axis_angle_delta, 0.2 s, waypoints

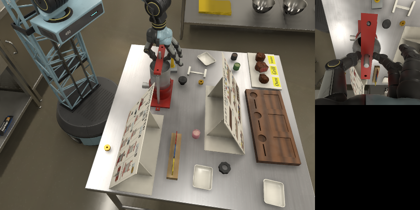R 678 58 275, 1 2 -100, 91 42 2, 27, tips 0 -28 175, 30 95 175, 0 22 177, -30 101 174. Base. Camera 1127 -638 1024, -33 48 -81, 84 54 -2

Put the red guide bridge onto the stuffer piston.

position: 0.0 0.0 -0.5; gripper: 1.2; thumb: 0.0 2.6 -1.0; index: 0.0 0.0 0.0; middle: 0.0 -3.7 -1.9; ring: 0.0 0.6 -0.5
